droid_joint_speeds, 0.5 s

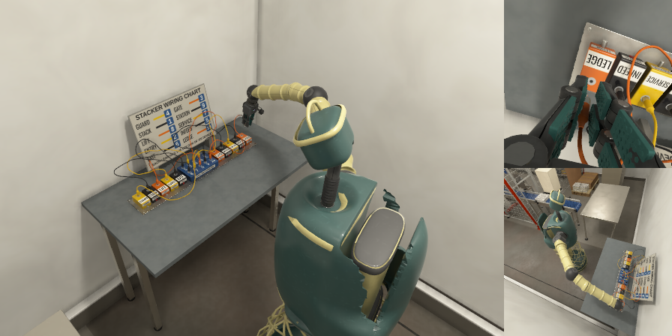R joints 116 51 26 54 -48 -53 -8, 881 -772 1005, 25 -6 -97, 13 99 -2, 14. Torso joints 724. Base. Camera -202 829 2212, 42 -65 -63, -83 -55 1

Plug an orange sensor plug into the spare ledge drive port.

[-0.06, 0.02, 0.00, 0.06, -0.01, 0.29, 0.06, 0.93, 0.000, 0.000, 0.000, 0.000]
